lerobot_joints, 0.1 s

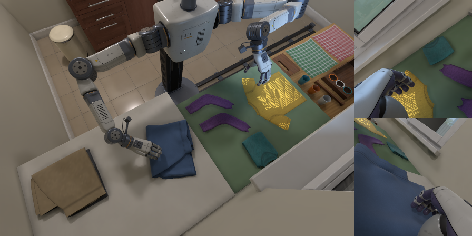R joints 115 89 -136 90 155 -41 -86, 497 -453 30, 25 25 -94, 66 67 35, 70, tips 15 4 124, 21 89 126, 4 89 125, -12 89 121, -27 91 108. L joints 111 51 -89 132 74 -93 87, 453 164 213, 0 0 -100, -99 -14 0, 83, tips 15 2 125, 21 -96 125, 4 -96 125, -13 -96 122, -28 -97 106. Torso joints 596. Base. Camera 699 -446 914, -31 20 -93, 49 87 3
{"right_j1.pos": 115.2, "right_j2.pos": 89.3, "right_j3.pos": -136.4, "right_j4.pos": 90.1, "right_j5.pos": 155.0, "right_j6.pos": -41.0, "right_j7.pos": -86.1, "right_grip.pos": 73, "right_thumb_x.pos": 14.7, "right_thumb_y.pos": 3.8, "right_thumb_z.pos": 124.4, "right_index_x.pos": 20.8, "right_index_y.pos": 88.9, "right_index_z.pos": 125.6, "right_middle_x.pos": 4.1, "right_middle_y.pos": 89.0, "right_middle_z.pos": 125.2, "right_ring_x.pos": -12.3, "right_ring_y.pos": 88.9, "right_ring_z.pos": 121.2, "right_little_x.pos": -27.4, "right_little_y.pos": 91.3, "right_little_z.pos": 108.5, "left_j1.pos": 110.9, "left_j2.pos": 51.1, "left_j3.pos": -89.0, "left_j4.pos": 132.0, "left_j5.pos": 74.1, "left_j6.pos": -92.9, "left_j7.pos": 87.2, "left_grip.pos": 86, "left_thumb_x.pos": 14.8, "left_thumb_y.pos": 1.9, "left_thumb_z.pos": 124.6, "left_index_x.pos": 21.4, "left_index_y.pos": -95.7, "left_index_z.pos": 125.4, "left_middle_x.pos": 3.6, "left_middle_y.pos": -95.9, "left_middle_z.pos": 125.3, "left_ring_x.pos": -12.5, "left_ring_y.pos": -96.4, "left_ring_z.pos": 121.6, "left_little_x.pos": -27.6, "left_little_y.pos": -96.6, "left_little_z.pos": 106.3, "t1.pos": 595.7, "forward.pos": 0.0, "left.pos": 0.0, "turn_left.pos": 0.0}

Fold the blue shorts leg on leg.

{"right_j1.pos": 114.1, "right_j2.pos": 87.6, "right_j3.pos": -136.8, "right_j4.pos": 89.9, "right_j5.pos": 158.1, "right_j6.pos": -39.5, "right_j7.pos": -88.1, "right_grip.pos": 71, "right_thumb_x.pos": 15.0, "right_thumb_y.pos": 5.0, "right_thumb_z.pos": 124.6, "right_index_x.pos": 20.8, "right_index_y.pos": 88.7, "right_index_z.pos": 125.6, "right_middle_x.pos": 4.1, "right_middle_y.pos": 88.8, "right_middle_z.pos": 125.2, "right_ring_x.pos": -12.3, "right_ring_y.pos": 88.7, "right_ring_z.pos": 121.2, "right_little_x.pos": -27.4, "right_little_y.pos": 91.3, "right_little_z.pos": 108.7, "left_j1.pos": 110.8, "left_j2.pos": 51.0, "left_j3.pos": -89.0, "left_j4.pos": 131.8, "left_j5.pos": 74.1, "left_j6.pos": -92.9, "left_j7.pos": 87.1, "left_grip.pos": 86, "left_thumb_x.pos": 15.2, "left_thumb_y.pos": 1.5, "left_thumb_z.pos": 124.8, "left_index_x.pos": 21.3, "left_index_y.pos": -95.3, "left_index_z.pos": 125.3, "left_middle_x.pos": 3.7, "left_middle_y.pos": -96.1, "left_middle_z.pos": 125.3, "left_ring_x.pos": -12.5, "left_ring_y.pos": -96.6, "left_ring_z.pos": 121.6, "left_little_x.pos": -27.6, "left_little_y.pos": -96.7, "left_little_z.pos": 106.3, "t1.pos": 595.4, "forward.pos": 0.0, "left.pos": 0.0, "turn_left.pos": 0.0}
